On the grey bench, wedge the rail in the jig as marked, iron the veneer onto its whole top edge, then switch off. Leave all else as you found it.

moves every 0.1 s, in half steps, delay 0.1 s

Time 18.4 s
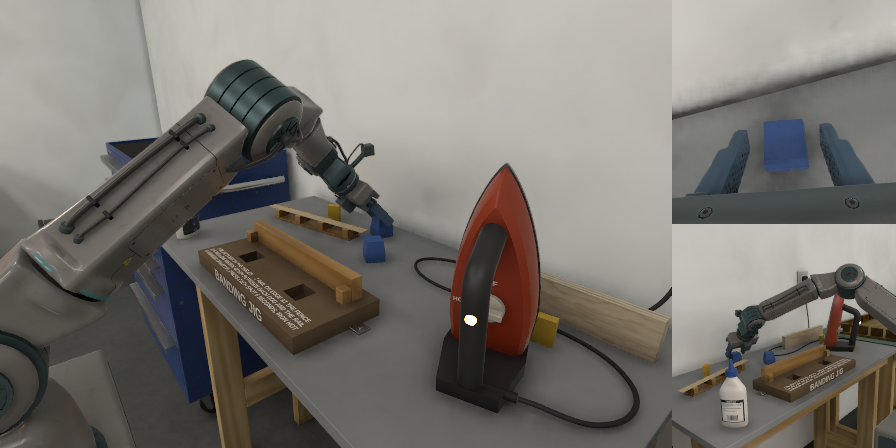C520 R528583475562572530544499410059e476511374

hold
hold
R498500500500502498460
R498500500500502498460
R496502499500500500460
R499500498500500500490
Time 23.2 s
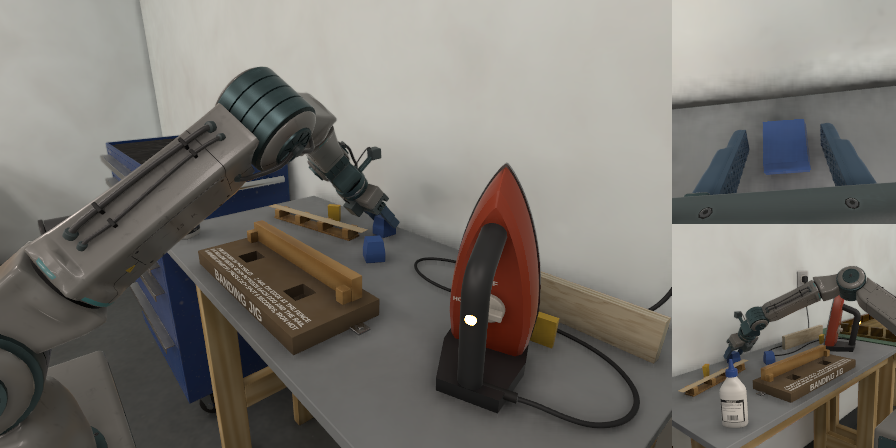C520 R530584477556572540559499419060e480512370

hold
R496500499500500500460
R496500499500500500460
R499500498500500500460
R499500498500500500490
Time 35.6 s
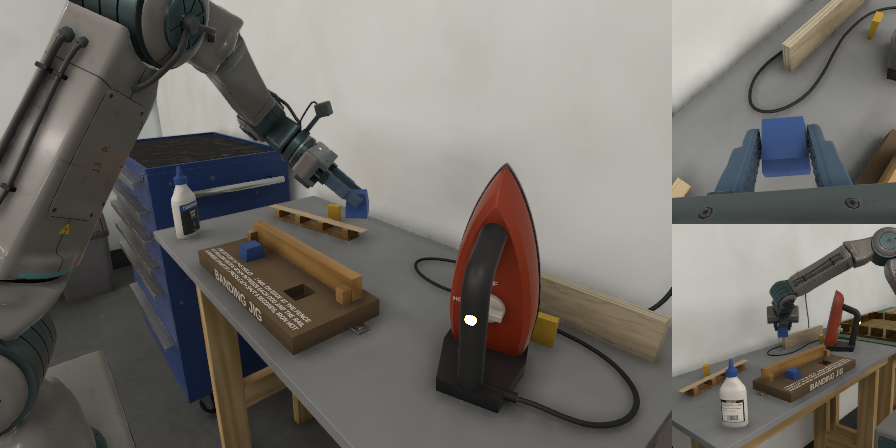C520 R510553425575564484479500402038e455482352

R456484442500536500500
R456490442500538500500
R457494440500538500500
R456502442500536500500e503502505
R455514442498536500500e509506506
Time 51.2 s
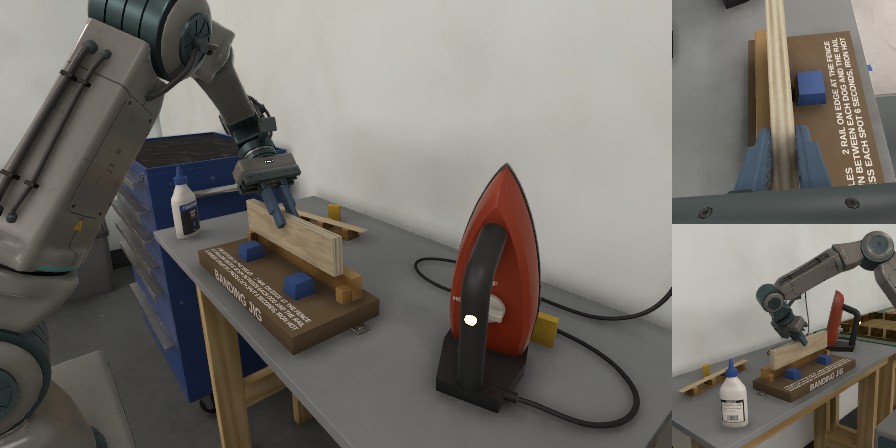C520 R480564416540576449421501439018e455486363

R498538500
R498536500502500500500
R500530500
R501520502
R501510502
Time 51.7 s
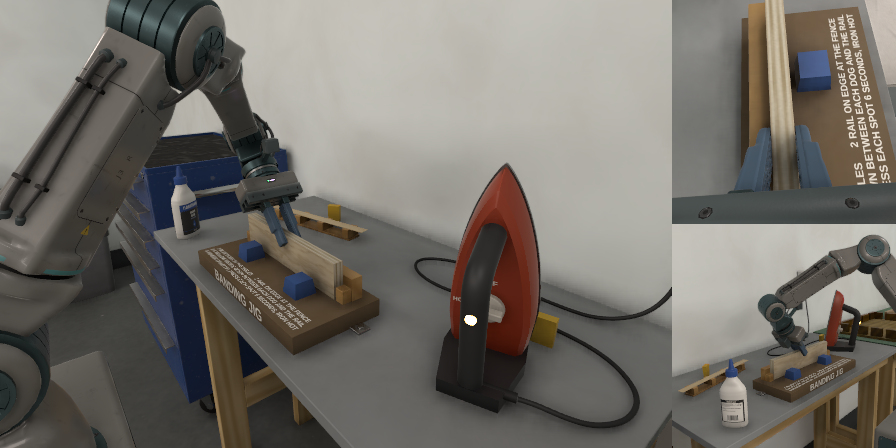C520 R480572416540577449421500439019e458489365

hold
hold
R498500500500500500500
hold
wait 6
R499502498500500500518
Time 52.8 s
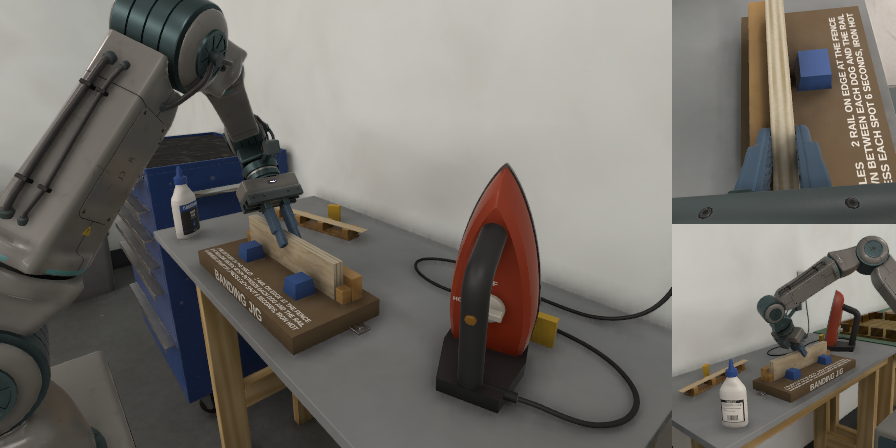C520 R480572416539577449421500439018e458489365

hold
hold
hold
R498496500
R498480501502498499500
R495464503
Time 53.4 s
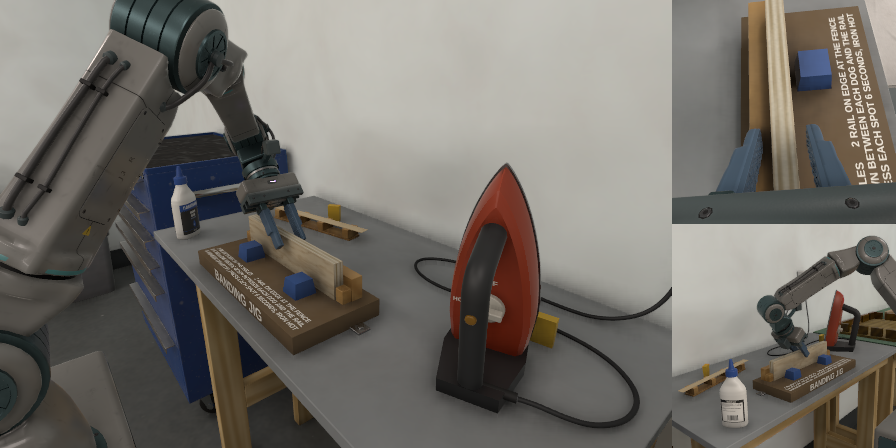C520 R480571417539577449421500439036e457488364

R498454500500500500500
R507454496
R530468485498500500500
R552482472497500497500
R575492461
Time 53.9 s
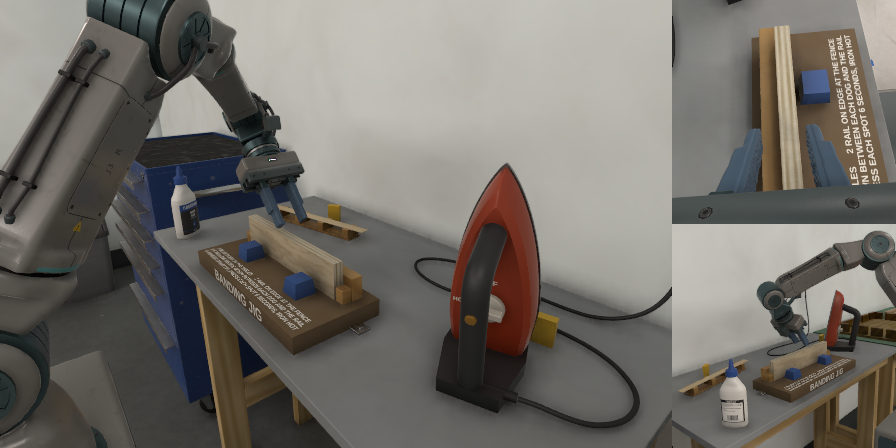C520 R484561415540576449421500438036e455485360

R588494453497500497500
R592498450495500497500e537514482
R592504450495500497497e541518485
R592508452497500497500e540520487
R592508452497500495500
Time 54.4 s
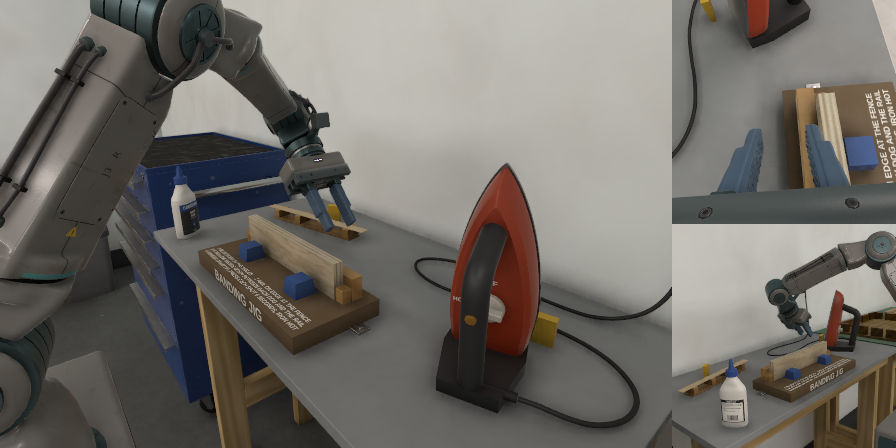C520 R508560404541573446421500439033e462486353

R592510452495500495500
R592512450495500497500
R592512450497500497500
R592514452497500495500
R592514452495500495500e548536495
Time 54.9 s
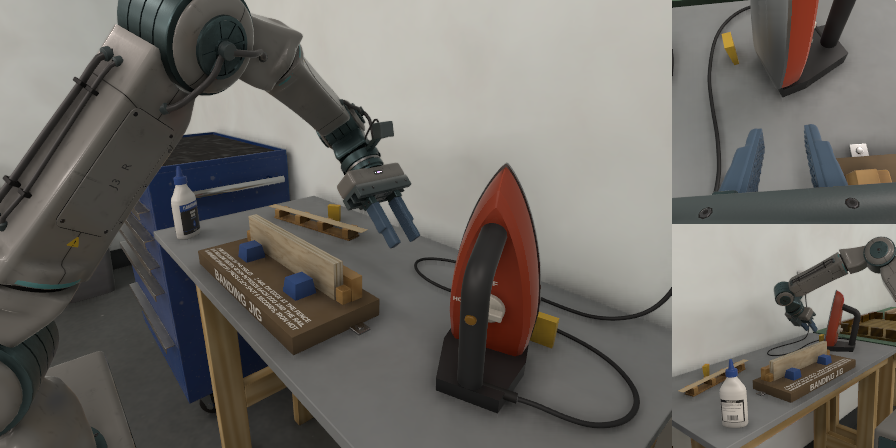C520 R534563392543570443421500439033e470491350

R589518454495498497500e552542496
R590522452497500497500e550544496
R588524453497500495500e549546500
R585526455495500495500
R578526459
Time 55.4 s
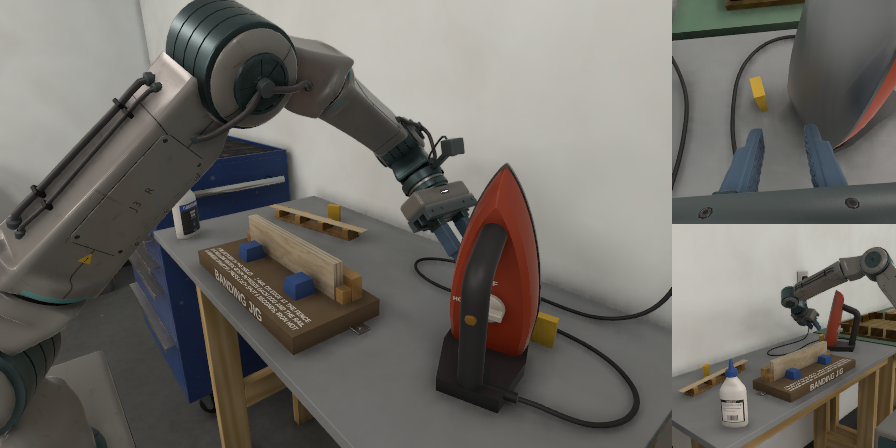C520 R558568380545566440420500439033e481500348

R561522468497498497500
R541514477
R517506488
R503502497
hold
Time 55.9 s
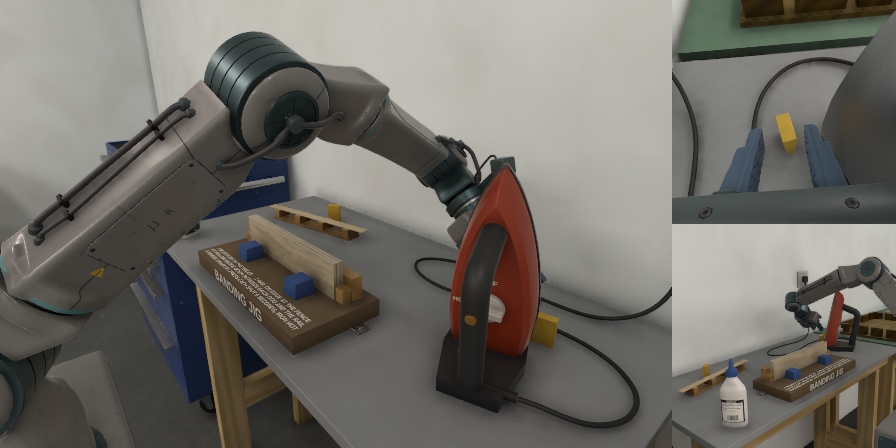C520 R571572374546564439421499439033e485504347

hold
hold
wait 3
R502512492
R506522485500502500500
R509528482
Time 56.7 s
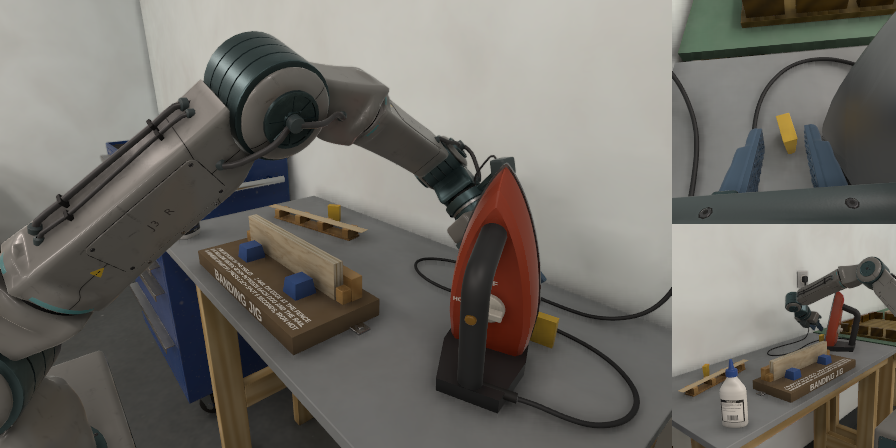C520 R571573373547564439421499439033e486505347

R511528480
R511530480500500498500
R511532480500502498497
R509528482
R508524483e519528498
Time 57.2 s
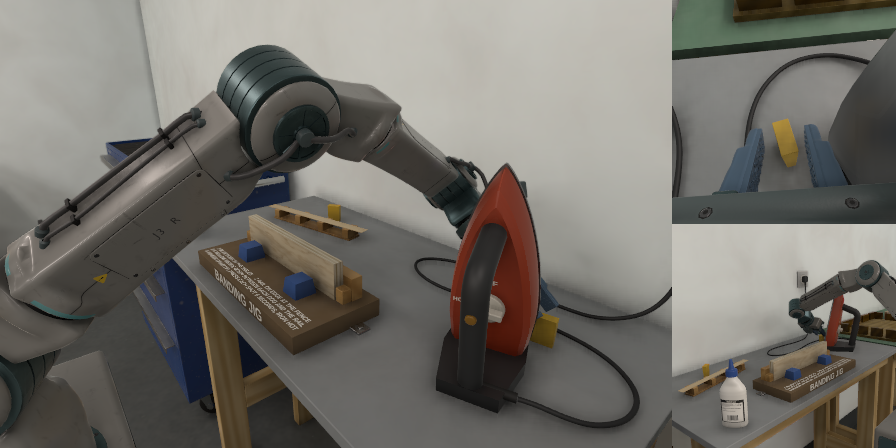C520 R574581369546564438420500440030e489508346

R503514488e516524500
hold
hold
R499500498500500500470
hold
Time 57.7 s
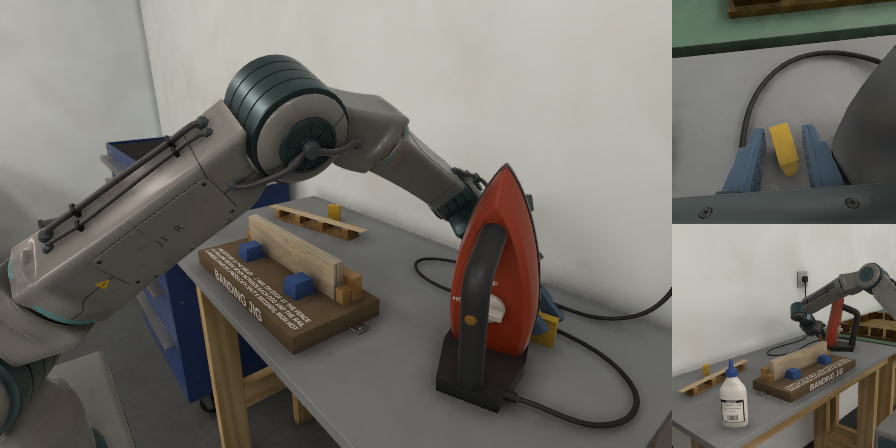C520 R575583367546564438420500440030e490509345

hold
hold
hold
hold
R493482504
R486462513
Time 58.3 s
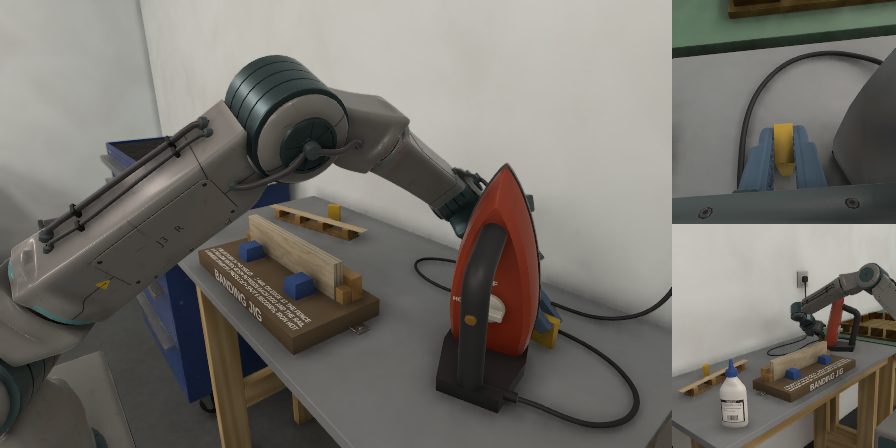C520 R576583367546564438420500440014e489509345

R476448531500496500500
R465450549500492500500
R455456565500490500500
R449466576500488500500e484492531
R445476583500486500500e488498534
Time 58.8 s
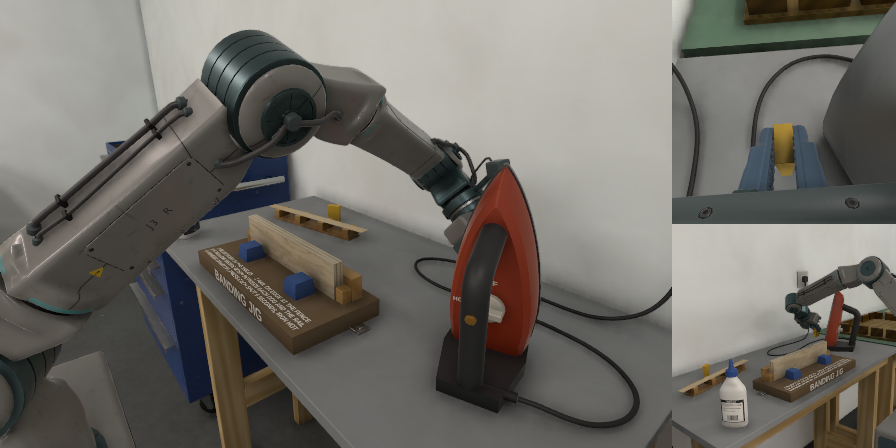C520 R567571379549564441424500436014e482502350

R443480583500486500500
R442484585500486500500
R442488585500486500500
R444492585500486500500
R442492585500486500500e491516545
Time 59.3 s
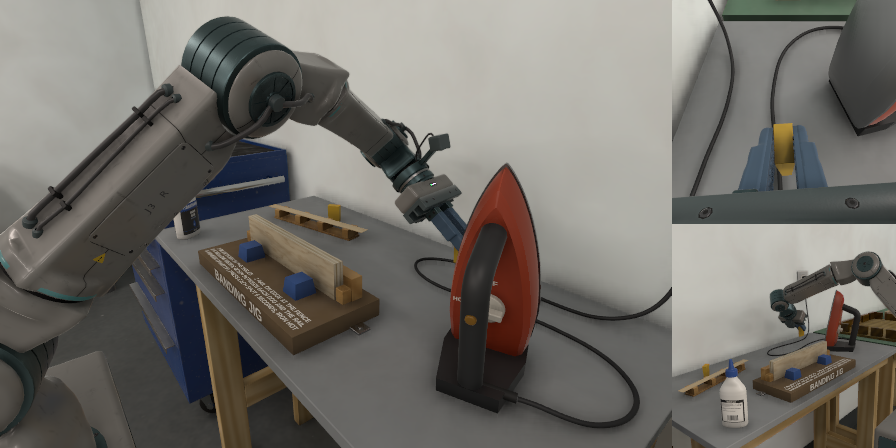C520 R552566402557564448433500426014e476500359

R442494585500486500500e493520546
R445496583500486500500e491520547
R442502585500486500500e489524553
R443508583500486500500e489528553
R449516574500486500500
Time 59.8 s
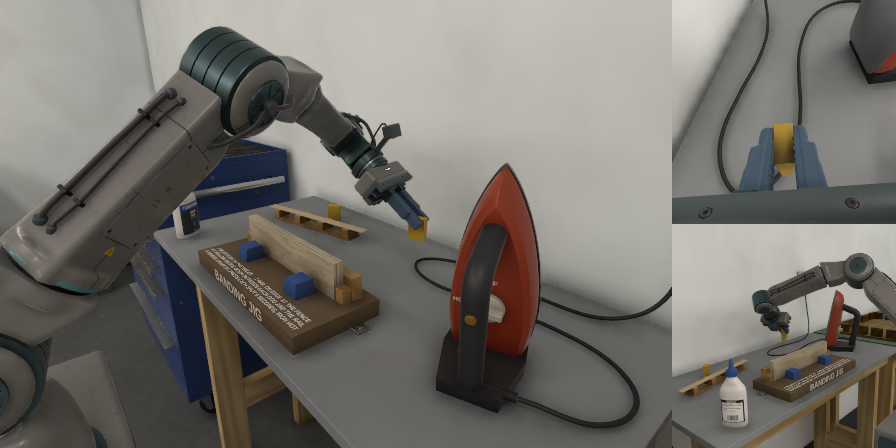C520 R537565425563564456443499418014e472503370

R458524562500488500500
R472542540
R485554521502496499500
R494556507
R498546500
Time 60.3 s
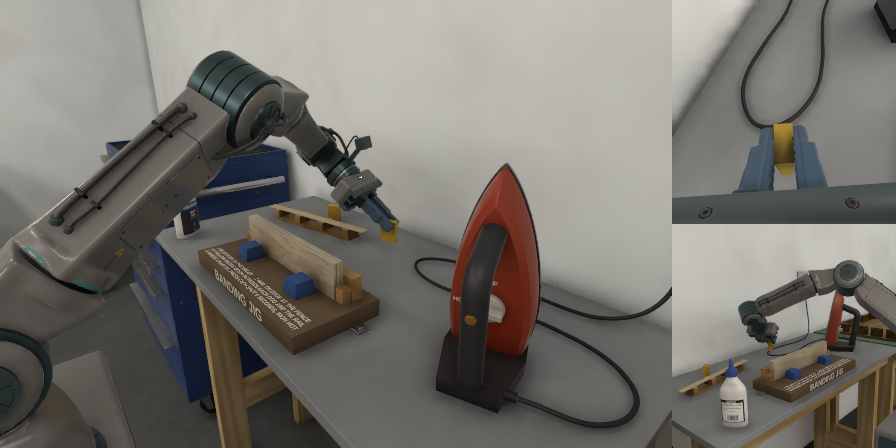C520 R529575437567564461449500414014e471508377

R499528498
hold
hold
hold
hold
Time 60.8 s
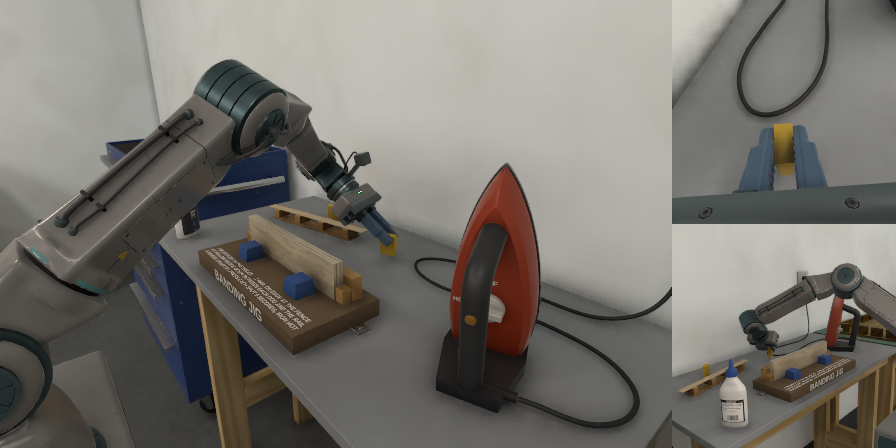C520 R529580437566564461449500414014e471509378

hold
R496510499497500503500
R496520499
R496522499497500503500e514528512
R497518497
hold
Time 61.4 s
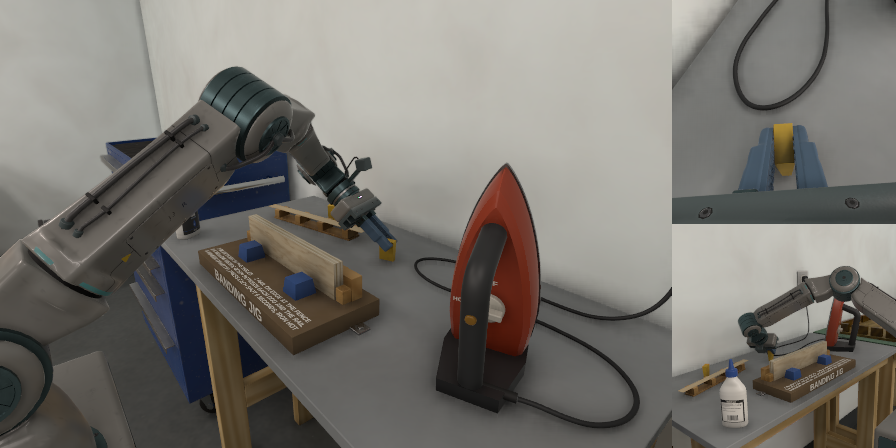C520 R529584437565565460449497414014e473512379

hold
hold
R498502500500500500515
hold
hold
hold
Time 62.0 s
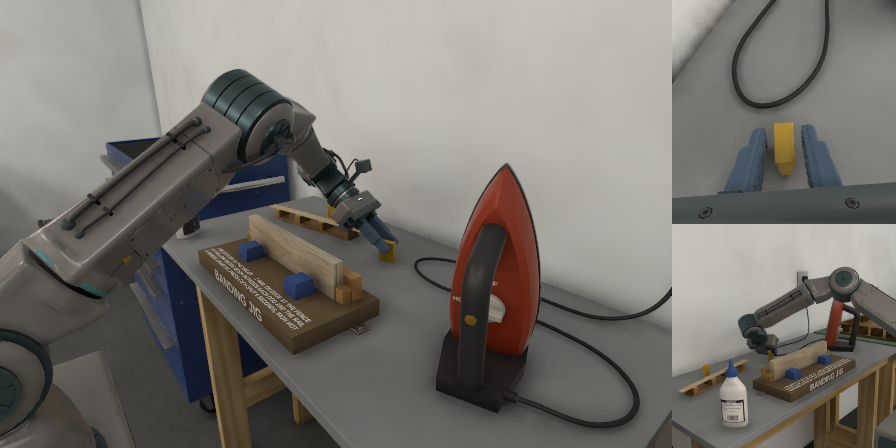C520 R529584437565564460449497414029e473512379

R496498499
R488482505
R479462511
R472450514500498500500
R474452512500494502500
R485468504499488504500
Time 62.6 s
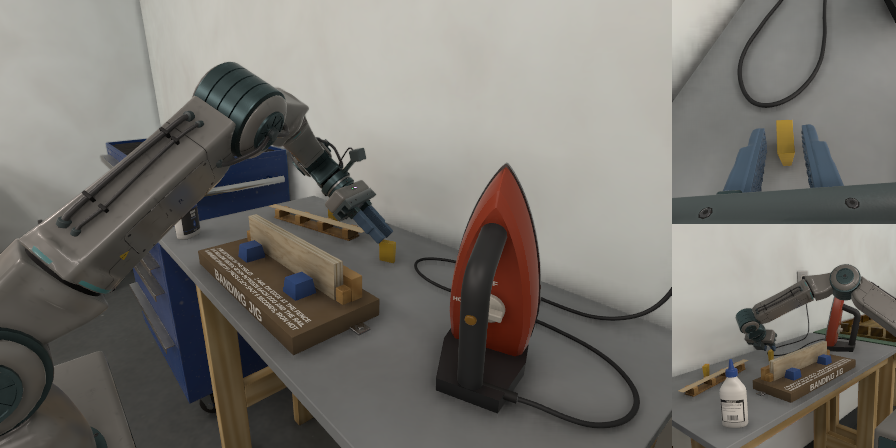C520 R524576440565565460450497413029e469508379

R496486499499480506504
R501496494498472508500
R503498495498466508503e513482462
R504498493500462508500
R504500493500462510500
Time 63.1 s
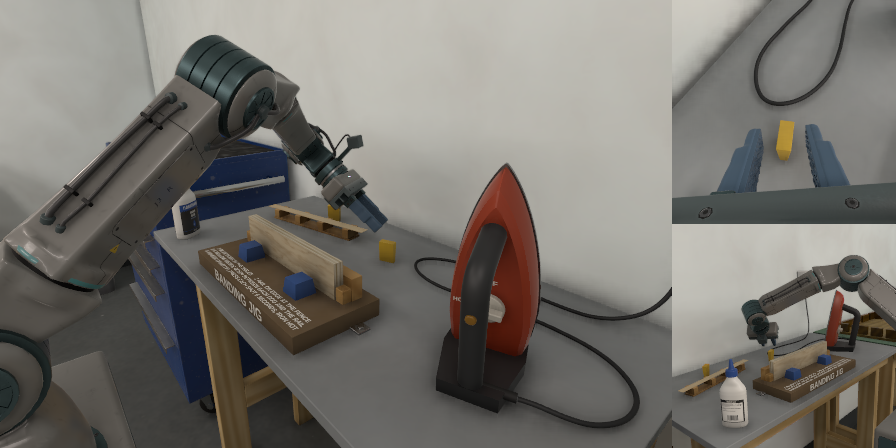C520 R524572440569568475472493404035e469500369

R501498494500462510500
R501498496500464510504
R501498494498464510500
R499498494498462510500
R499498494500462510500e517494455
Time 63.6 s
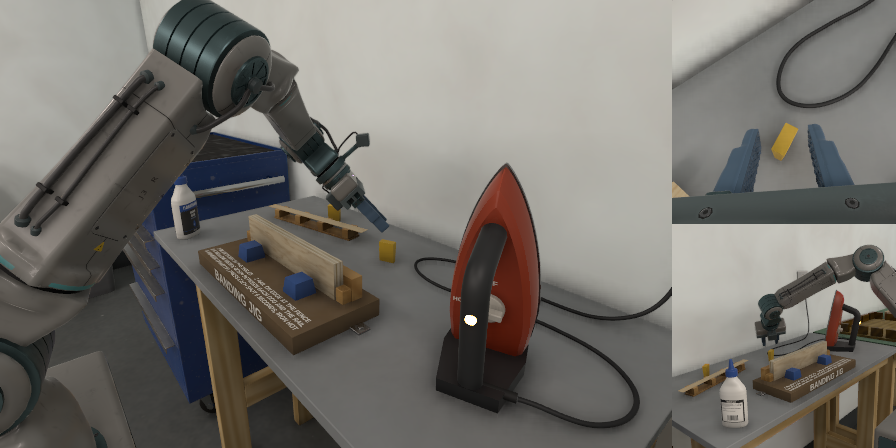C520 R525572439567574498507490401039e470493357

R499498494500462510504
R499498494500464510500
R497498495500464510500
R499498494498462510500
R499500494498462510504
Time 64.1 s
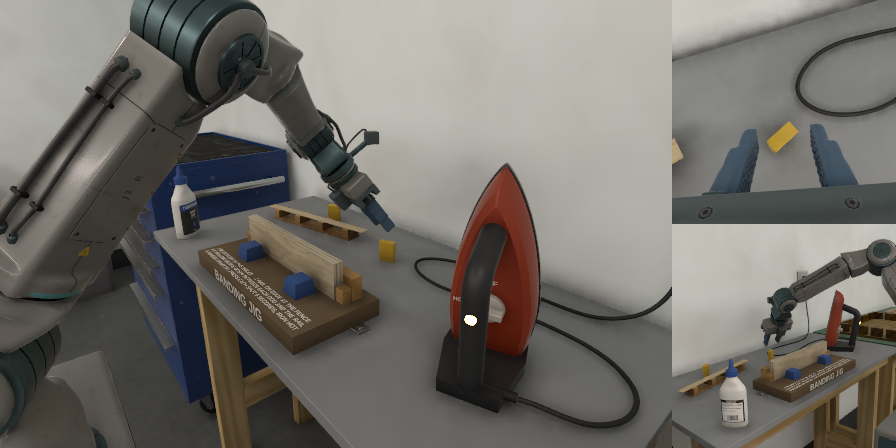C520 R525571437557580518541491409043e472491344

R498498493500462510500
R498498493500462510500e539524458
R498498491500464510500
R498500491500464510504
R496498491498464508500
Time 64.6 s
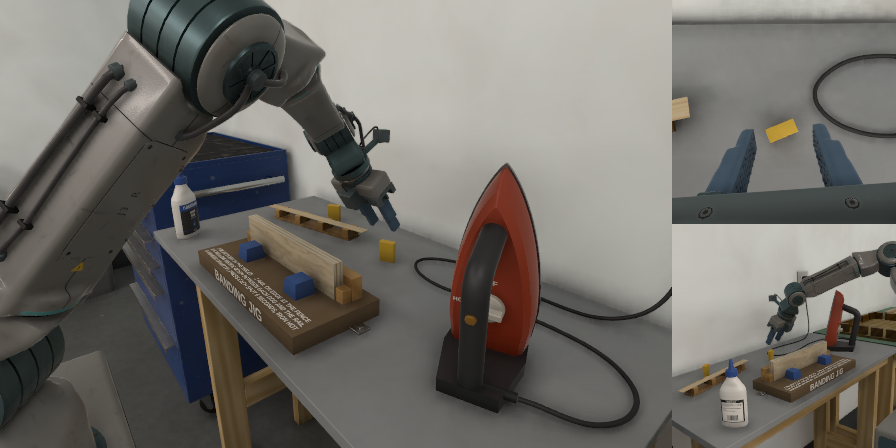C520 R525571436540585534570495429051e479494332

R496498491498464508500
R496500493498472508500
R498500493501480506500
hold
R499500498500496500500
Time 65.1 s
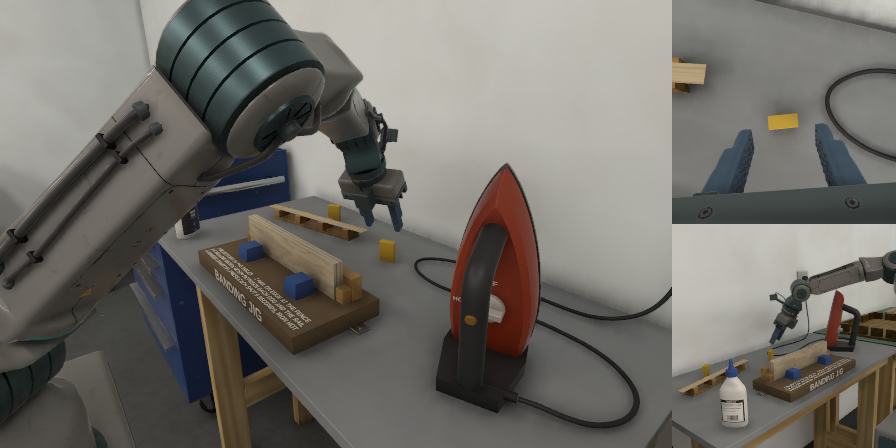C520 R524570434525588541586500449051e485501325

R496500499
hold
R499502498
R501516502
R502532507
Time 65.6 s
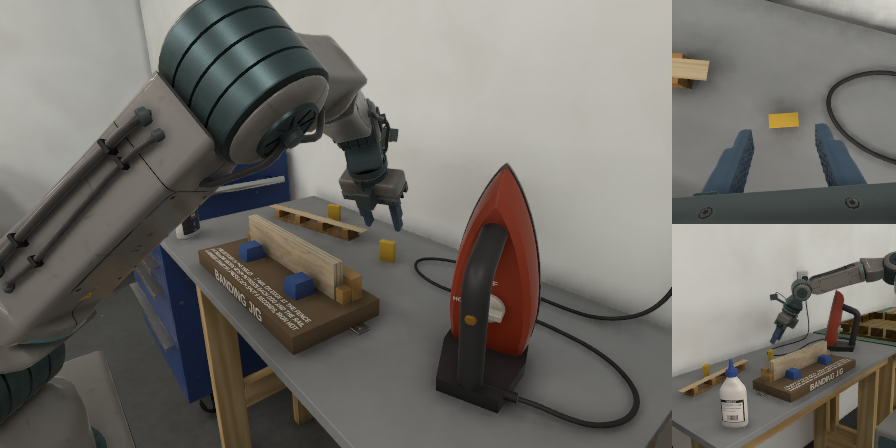C520 R524571434525588541586499450051e486501325

R502544509500502500500e524530520
R502548509e523530522
R502544509
R502536507
R501520502
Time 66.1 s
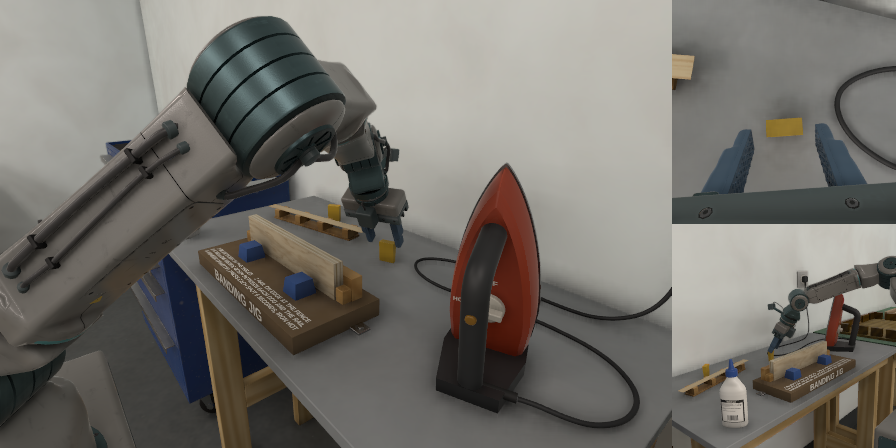C520 R525582437525588541586499449051e489505329

R500506500502502499500
R499500498
R499500498500500500460
R499500498500500500460
R499500498500500500460
